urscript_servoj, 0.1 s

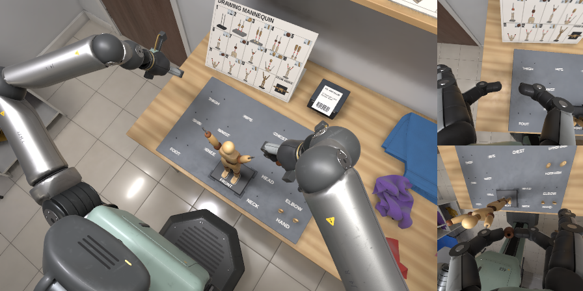R joints 150 39 -116 107 -72 54 -108, 454 -144 397, 0 30 -95, 1 -95 -30, 14, tips 0 -18 129, 23 86 141, 0 13 130, -23 83 143. L joints 137 59 -123 111 -70 2 -130, 597 342 263, 50 0 -87, 0 -100 0, 26, tips 0 23 129, 23 -100 132, 0 -21 131, -23 -103 129. Torso joints 648. Base. Camera 256 -161 1049, 22 25 -94, 55 -83 -9
servoj([2.6258, 0.6866, -2.0234, 1.8592, -1.2553, 0.9458, -1.8895]) # right
rq_move(226) # right
set_thumb([0.000, -0.018, 0.129]) # right
set_index([0.023, 0.086, 0.141]) # right
set_middle([0.000, 0.013, 0.130]) # right
set_ring([-0.023, 0.083, 0.143]) # right
servoj([2.3974, 1.0326, -2.1533, 1.9427, -1.2132, 0.0296, -2.2746]) # left
rq_move(202) # left
set_thumb([0.000, 0.023, 0.129]) # left
set_index([0.023, -0.100, 0.132]) # left
set_middle([0.000, -0.021, 0.131]) # left
set_ring([-0.023, -0.103, 0.129]) # left
set_torso([0.648])
set_base([0.000, 0.000, 0.0000])

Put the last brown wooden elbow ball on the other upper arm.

servoj([2.6107, 0.6927, -1.9204, 1.8934, -1.2111, 0.9655, -1.7643]) # right
rq_move(255) # right
set_thumb([0.000, -0.016, 0.128]) # right
set_index([0.023, 0.086, 0.142]) # right
set_middle([0.000, 0.009, 0.128]) # right
set_ring([-0.023, 0.083, 0.142]) # right
rq_move(201) # left
set_index([0.023, -0.104, 0.128]) # left
